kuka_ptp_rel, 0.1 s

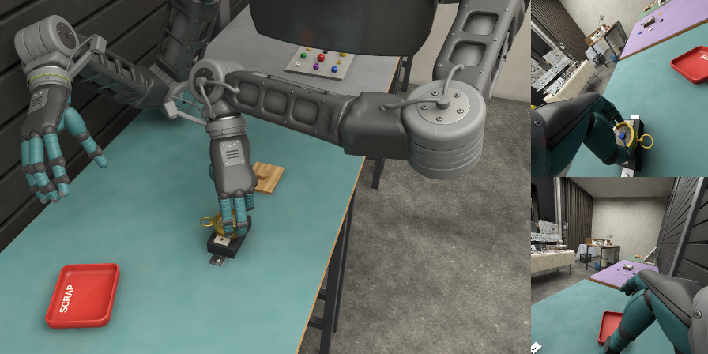R joints -1 16 22 130 55 -82 4, 467 -274 166, 19 50 -84, 95 10 28, 96, tips 15 -12 123, 21 106 124, 4 106 125, -13 107 122. L joints 71 -1 -99 103 45 -115 136, 368 -85 49, 0 0 -100, -82 -57 0, 43, tips 18 -18 125, 23 -76 125, 5 -76 125, -10 -44 56. Torso joints 391. Base. Camera 956 187 660, -73 -26 -63, -33 94 0

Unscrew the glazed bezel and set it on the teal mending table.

R: PTP_REL {A1 -0.15, A2 -0.04, A3 0.05, A4 -0.06, A5 0.03, A6 0.11, A7 -0.18}
L: PTP_REL {A1 0.72, A2 -0.23, A3 0.00, A4 -0.02, A5 0.82, A6 0.09, A7 0.23}
L: GRIP(28.1)
SET_torso({t1 1.1})
